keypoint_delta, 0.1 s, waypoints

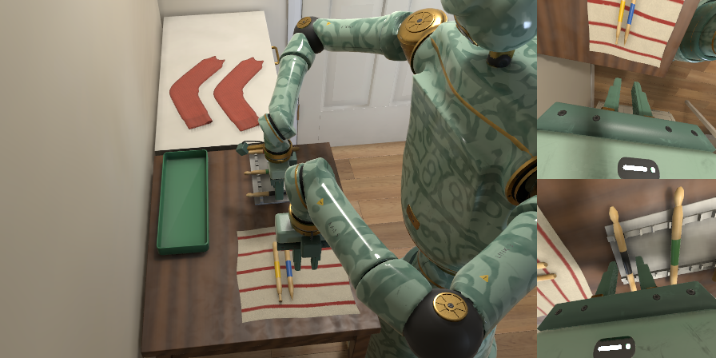R 14 974 917, 1 100 0, -10 0 99, 32. L 61 803 570, 0 100 1, 100 0 7, 20. Base. Camera 1006, -1 71 70, 100 1 0

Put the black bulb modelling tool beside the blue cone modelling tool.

R500509500499500500499499500 L501500500499500500500500499 B500500500
